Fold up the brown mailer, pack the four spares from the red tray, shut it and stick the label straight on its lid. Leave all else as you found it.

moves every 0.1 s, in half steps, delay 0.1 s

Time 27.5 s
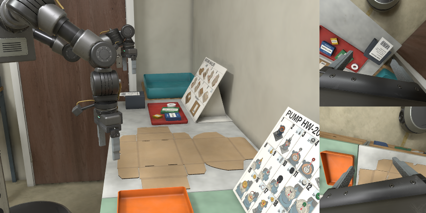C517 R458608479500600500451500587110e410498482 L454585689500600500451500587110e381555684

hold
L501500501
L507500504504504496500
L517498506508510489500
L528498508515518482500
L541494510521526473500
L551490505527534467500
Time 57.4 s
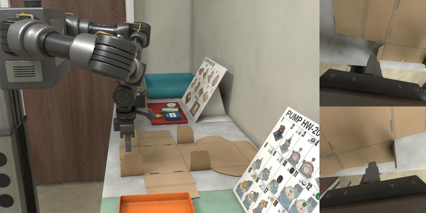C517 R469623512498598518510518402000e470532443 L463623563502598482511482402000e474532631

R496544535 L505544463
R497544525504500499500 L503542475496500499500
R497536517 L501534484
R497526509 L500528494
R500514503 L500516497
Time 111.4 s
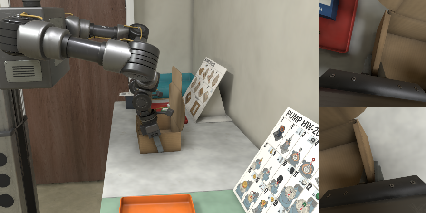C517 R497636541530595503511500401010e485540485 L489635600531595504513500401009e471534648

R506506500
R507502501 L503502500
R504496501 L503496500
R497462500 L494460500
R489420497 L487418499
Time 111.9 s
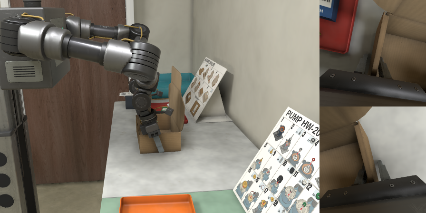C517 R498635541532595504511500401030e485539485 L489635600532595504511500401030e471534648

R486396494e513404504 L483396500500498497500
R483398483499500499495e509392503 L480398506497490500514
R487426451497500503500e497420463 L482424524493470501500
R492458419499502507491e487456419 L486452540489452503527
R496484398499502510500e475480391 L488476547486442506500e485470544
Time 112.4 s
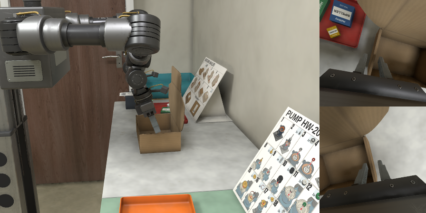C517 R494612537534594504511500401026e486519482 L485612602533594504521497402040e472516651

R498496391499500510495e467490383 L488486550484438507516e483462540
R495500391499500510500 L485492552484436507500e481468545
R495500394500500508496 L485492552483436506513e476484555
R495500394500500508500 L485494555483436506500e472494562
R496500393497500509497 L488494555484438507511
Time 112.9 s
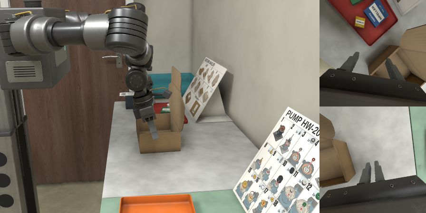C517 R493610512526596503510500401012e476516452 L482608614525596507566488426077e467509663

R496502393497500509500 L490494552484438507500
R499500393499500510500 L495494554484436504509
R498502391499500510500 L499498555486436506500
R498504394500500508492 L505504555487436504505
R499514395499500510500e442502448 L516508555490436504500e471506541
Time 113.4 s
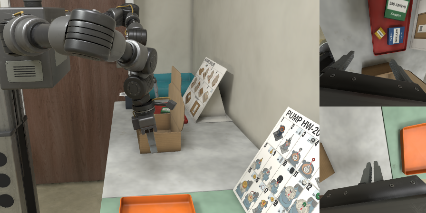C517 R492610480518598502511500401008e458517428 L480606630516599504597485483103e458509679

R502526398497500511500 L524512555490436504500e473508536
R506540402497500514500 L534518556492436506500e480512526
R508552409497500517500 L541522558493436504500
R508562424497500514500 L547524558494434503500
R507568439497502511500 L549526559496434504500
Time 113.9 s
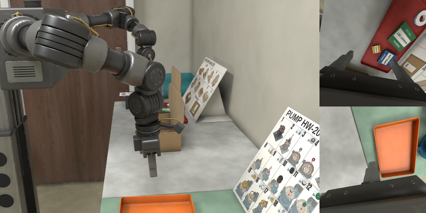C517 R493618454505600501511500401000e448520419 L487610645509600503590490542108e451512688

R503570466 L550526558496436504500
R501564493499500501500 L550526558496436504500
R497542517 L550526558494434503500
R495514531 L550524558494436503500e514524489
R493500538 L549526559496436504500e517526477
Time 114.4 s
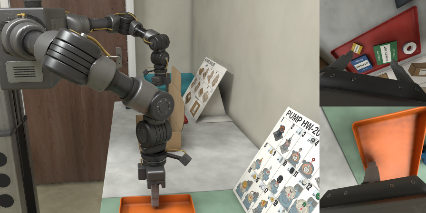C517 R493635447500600500511500401000e452527423 L500617660503600502550497587108e452520688

R493498538 L546524556497440503500e520526474
R493500538 L529514534499462501500
R493496535 L510504513500486500500
R493474518
R497452500
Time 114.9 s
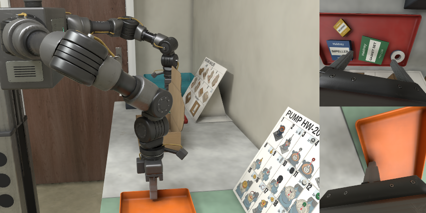C517 R492635457500600500511500401000e455528425 L510621671500600500510500599108e456525683

R500438497e491464489
R500440503e494462492 L500500500
R499462504
hold
R500500500
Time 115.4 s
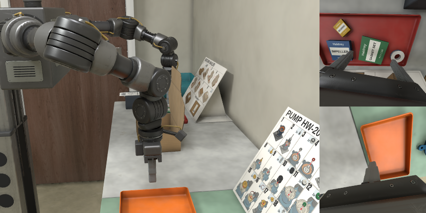C517 R491621457501600500511500401000e452520423 L509621671500600500511500599108e456525683

hold
hold
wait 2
R499498501
hold
hold
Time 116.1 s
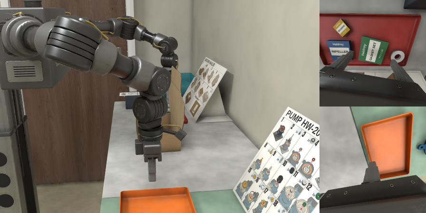C517 R491621457500600500511500401000e452520423 L509621671500600500511500599108e456525683

hold
L501534499
L503566494500502500500
R500502500 L501564496
L501542499
L500528500
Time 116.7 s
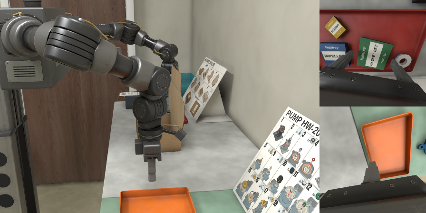C517 R491621457500600500511500401000e452520423 L510631670500600500512500599108e457531680

L497524500
L500514500
hold
hold
L499500499500500500460
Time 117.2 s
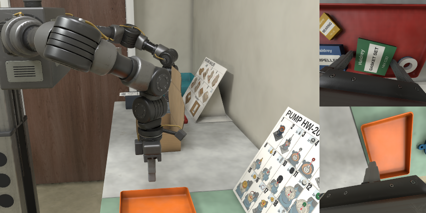C517 R491621457500600500511500401000e452520423 L510636670500600500512500599108e458535679

L499500499500500500460
L500500500500500500460
L500500500500500500460
L500500500500500500490
L500500500500500500490
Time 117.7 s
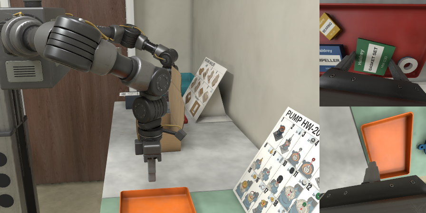C517 R491621457500600500511500401000e452520423 L510636670500600500512500599091e458535679

L500500500500500500490
L500500500500500500490
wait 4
R503468534499478493500 L499456499500502500500
R508436566497456486500 L494416492500508500500
R506420582497448483500 L480412472500526500500e486430526
R508422583497446483500 L463434447500546500500
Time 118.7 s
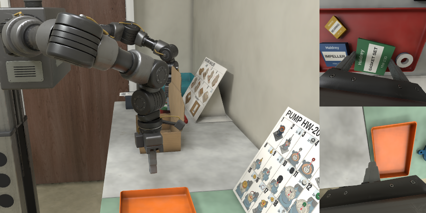C517 R492615464505600499526498403000e453517424 L510628669500600500514500599090e456529682

R510426583496444484500 L457456430500558500500
R515430579496442487500 L456472423499562501500
R519434578494438492500 L454478421500564503500
R522440572493434496500e533454546 L454480424499564501500
R525446569490434499500e536452555 L453480423499566501500
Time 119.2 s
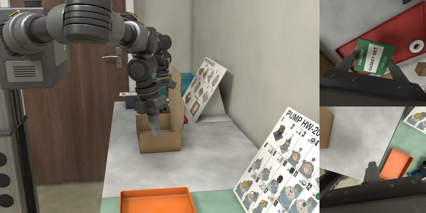C517 R496596485518598502570488429000e461507432 L499616652500600500560499580090e455519684

R526452562490436501500 L453480423500564500500
R527456561489436503500 L454478418500564500500e521474467
R529460556489436503500 L458480414499560501500
R529460556489434503500e526460562 L470482405500550503500
R526460556490438501500e519446566 L482486398501538501500
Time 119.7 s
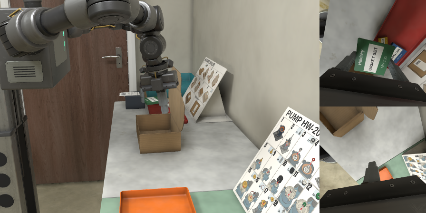C517 R503583502516599502597485483000e470496447 L487611631501600500595499532090e459513677

R516476535493462501500e509458545 L499492395500524500500
R506492511 L511498395
L515498394
L518498391500500500500
L520500394
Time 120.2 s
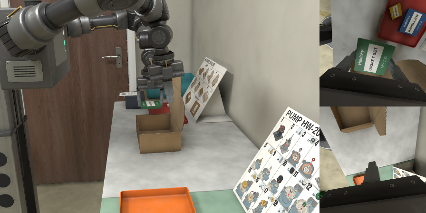C517 R506577510514599501598486513000e472488457 L486609603500600500599500513090e470513655

L520500397e521502402
L519500398499500499500e513498398
L519502398e508506401
L519510398e502518398
L518522405e498522402
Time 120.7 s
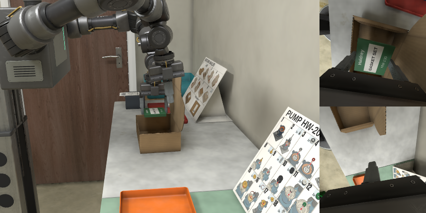C517 R506578510514599501598486513000e472489457 L491609575500600500599500513090e475514628

L514556435
L510586467
L506602491
L504600501
L501574504
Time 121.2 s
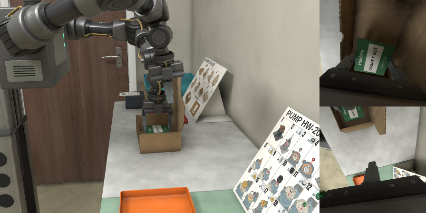C517 R506578509514599502598486513000e472488457 L494625560499600500599501513090e473527610

L500542503501500499515
L500516503
L499506501
hold
hold
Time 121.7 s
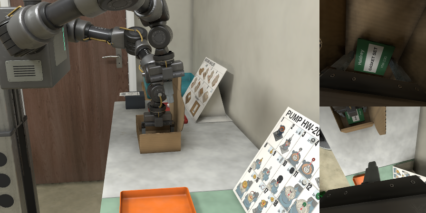C517 R506578509514599502598486513000e472488457 L494636560500600500599500513105e472535607

hold
hold
L499456501
L497412500
R499498501 L499392501e509420523
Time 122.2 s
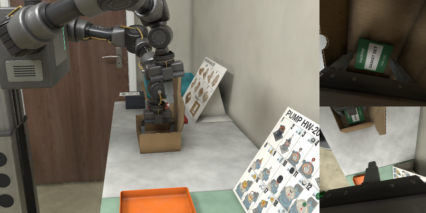C517 R507578509514599502598486513000e472488457 L494630560500600500599500513105e472533608

L494398509e507422524
L490416533499500501500e507434552
L486442565
L482468589
L481490602
